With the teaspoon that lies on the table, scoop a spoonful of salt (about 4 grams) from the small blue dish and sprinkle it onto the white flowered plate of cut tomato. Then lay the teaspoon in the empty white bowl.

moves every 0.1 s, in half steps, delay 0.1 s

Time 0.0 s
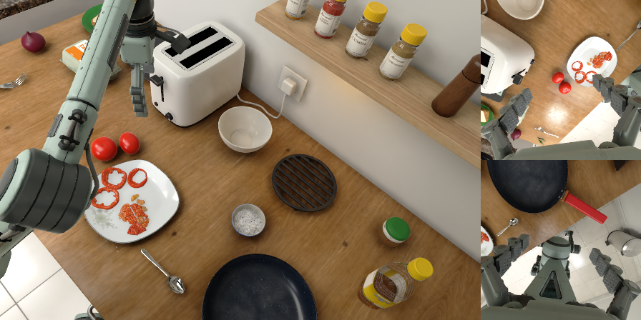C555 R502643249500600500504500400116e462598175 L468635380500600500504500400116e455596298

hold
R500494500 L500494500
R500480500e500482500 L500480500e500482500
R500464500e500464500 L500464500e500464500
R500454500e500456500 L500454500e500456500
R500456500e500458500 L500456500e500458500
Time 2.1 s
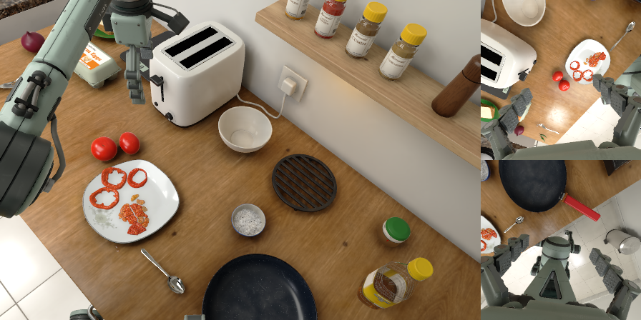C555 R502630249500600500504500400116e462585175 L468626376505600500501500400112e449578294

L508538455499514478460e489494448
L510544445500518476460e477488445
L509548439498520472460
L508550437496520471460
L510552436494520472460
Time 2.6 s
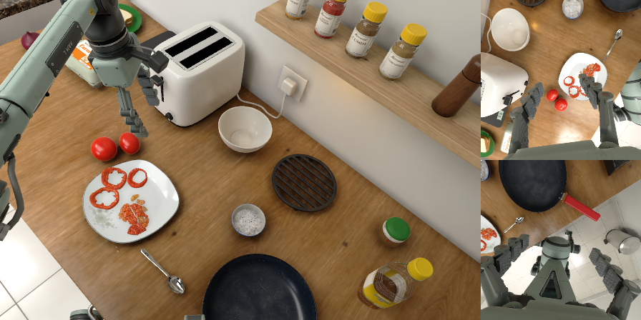C555 R502630249500600500504500400116e462585175 L471638361529596496484500401066e443575280

L512552435493520475462e464486470
L510552431494522477500e465486476
L509554428493522481500e471490480
L510554425493524484500
L511556423493526485500
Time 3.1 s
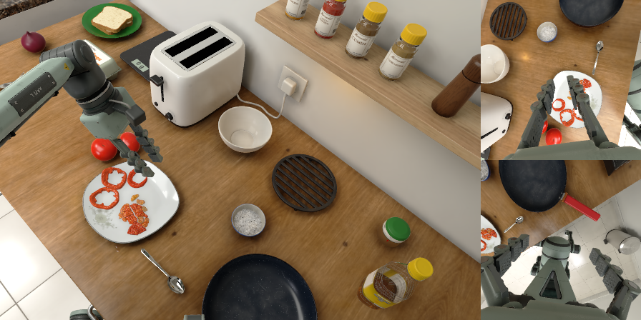C555 R502630249500600500504500400116e462585175 L474655340547586481461500408028e435573273

L510556421495526489500
L511558418494526492500e492498488
L510558421495524494500e476488505
L508558426496522495500e475486513
L507558433496522495500e497494512
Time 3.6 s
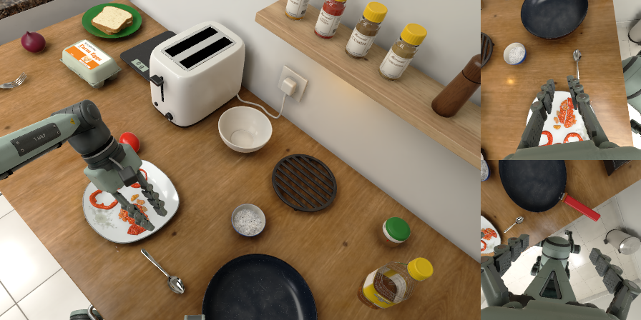C555 R502630249500600500504500400116e462585175 L476670320547582468443500418028e431571272

L506554442497520497500e514504511
L504546456497514499500e518506510
L504536470499510498500e517504508
L502524481500506500500e511504506
L501516488e508502503
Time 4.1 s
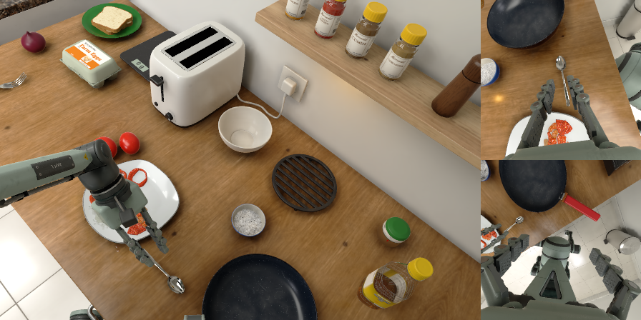C555 R502630249500600500504500400116e462585175 L478681309544581461433500426028e435572274

L500506496500502500500e503500503
hold
hold
hold
L500508500
L500518500
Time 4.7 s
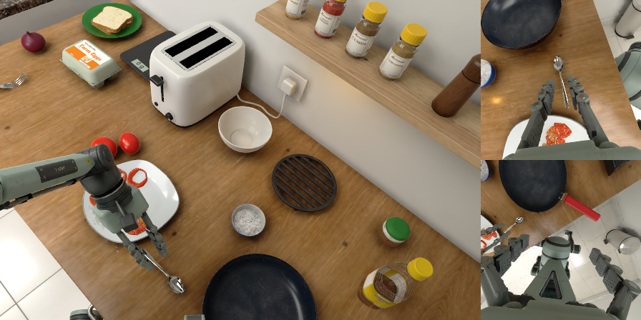C555 R502630248500600500504500400116e462585175 L478683308543581460432500426028e436572275

L500530500
L500538500
L500534500
L498526501
L498516501
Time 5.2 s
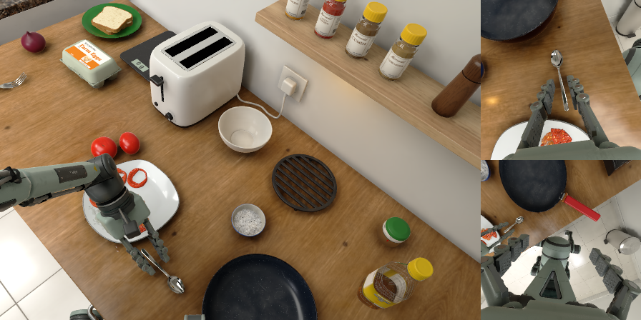C555 R502630249500600500504500400116e462585175 L478691308543581460432500426028e442575281

L500508500
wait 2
L500504500500500500490
L500504500500500500490
L500504500500500500490
hold
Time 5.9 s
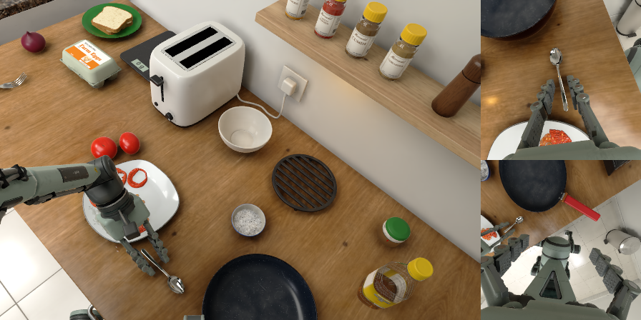C555 R502630248500600500504500400116e462585175 L478692308544581460432500426028e442575282

hold
L502504499501500502490
L502504499501500502491
L502504499500500500491
L502504499500500500491
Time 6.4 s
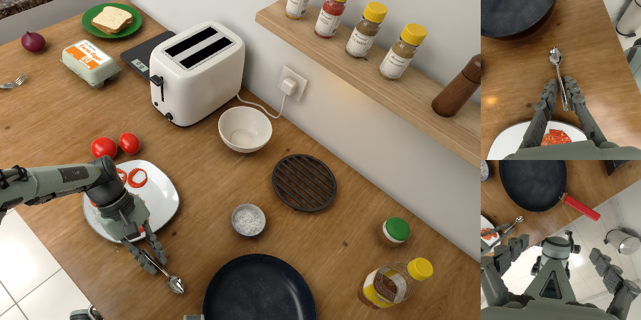C555 R502630248500600500504500400116e462585175 L478692308543581460432500426018e442575282

hold
L499502498500500500491
hold
hold
hold
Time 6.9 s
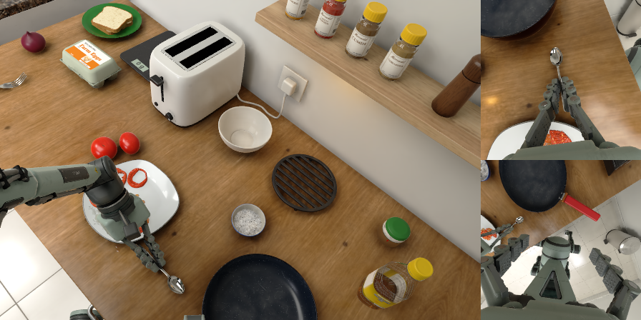C555 R502630249500600500504500400116e462585175 L478692308544581460432500426006e442575282

L500500500
L499492503501500502500
L500480504500500504500
L508466507499498507500
L514458511498496510500
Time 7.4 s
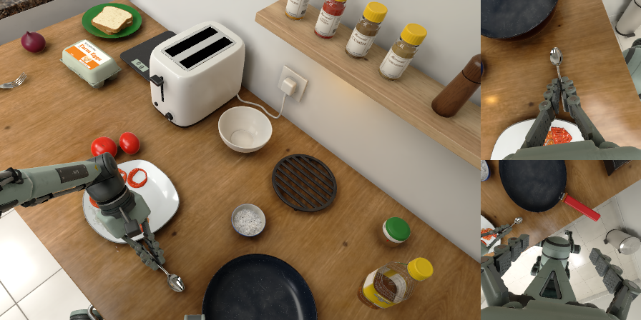C555 R502630249500600500504500400116e462585175 L478688309541582460433498426006e441574278

L522452519499494516500
L528448527498494521500e501506478
L534452531496492526500
L538460535495488528500
L541470536494486531500
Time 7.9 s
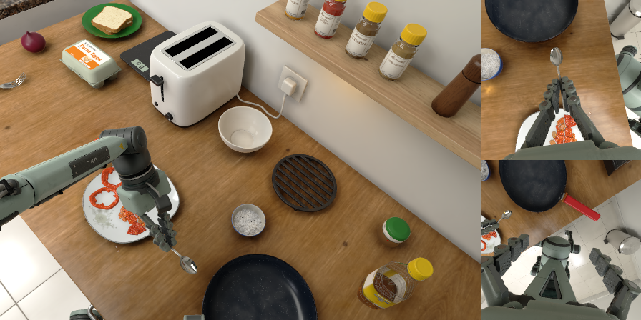C555 R502630249500600500504500400116e462585175 L487674318523589461443480421006e443577272

L541478536494486529500
L543484535494486529500
L543490535495484528500
L543492535495484527500
L543492535493482527500
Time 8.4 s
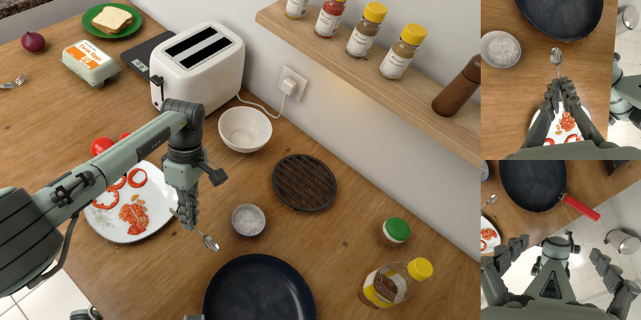C555 R502630248500600500504500400116e462585175 L498670327505591458460464416006e457586281

L543494535493482527500e541534556
L542498534495482527500
L542502534494480525500
L539508533494480525500
L535516528494484520500
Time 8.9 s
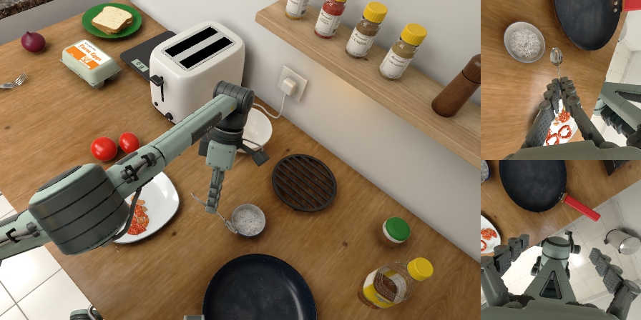C555 R502630249500600500504500400116e462585175 L509670336489587453487451414006e469598297

L528518522496486515500
L517514514498490510500
L510510508498494505500
L506506504499496503500
hold
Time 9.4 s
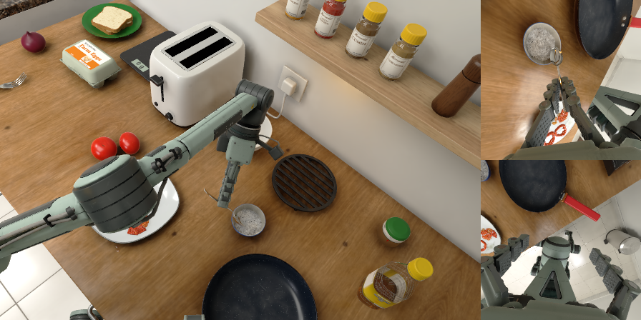C555 R502630249500600500504500400116e462585175 L514673340484585449499449414006e473605304

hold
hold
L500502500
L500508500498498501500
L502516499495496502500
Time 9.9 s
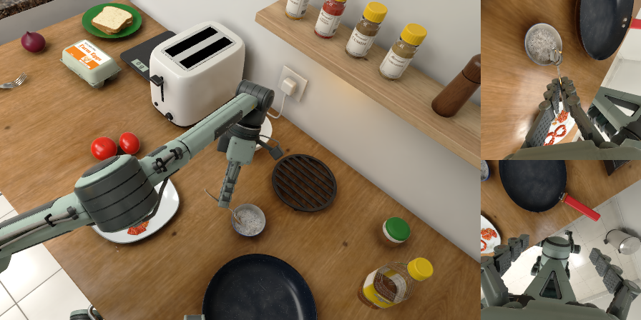C555 R502630249500600500504500400116e462585175 L514674340485585449500448414006e473605304

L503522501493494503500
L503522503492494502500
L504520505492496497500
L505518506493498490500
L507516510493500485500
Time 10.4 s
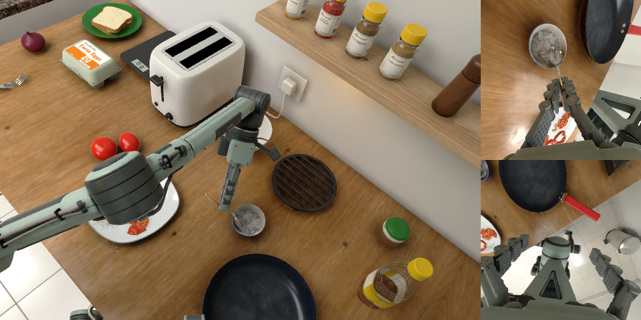C555 R502630249500600500504500400116e462585175 L515679341488581442502442418005e474609309

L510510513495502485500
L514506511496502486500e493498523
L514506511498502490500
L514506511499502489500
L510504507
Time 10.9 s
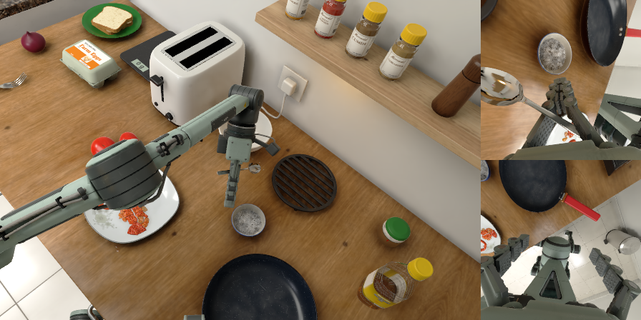C555 R502630249500600500504500400116e462585175 L518682344497580440493440421000e473609314

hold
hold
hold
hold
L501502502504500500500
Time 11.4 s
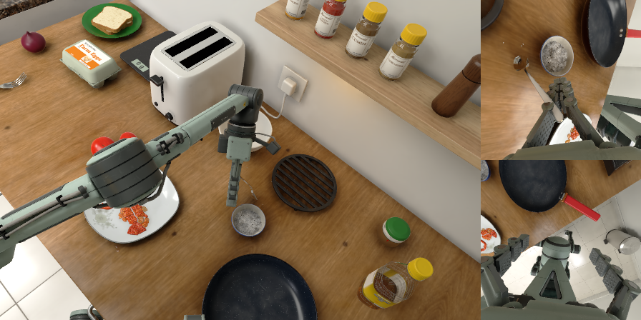C555 R502630249500600500504500400116e462585175 L519682344497580440493440421000e473609315

L501504506510500498500
L500508509520500495500
L500512513526498495500
L499512518532498492500
L500514520533498491500
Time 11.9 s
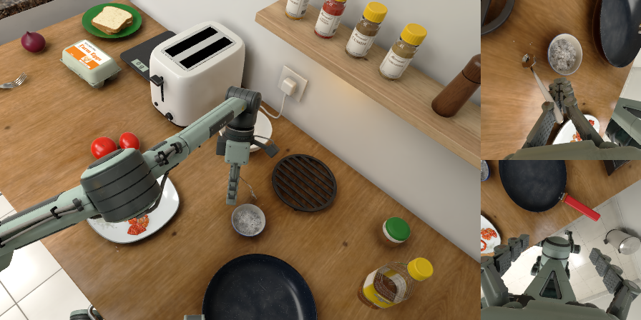C555 R502630249500600500504500400116e462585175 L519684347502590456491457410000e473606305

L500514520533498491500
L500514520535498490500
L502514519534498489500
L502512519532498488500e493490446
L498510519526498486500
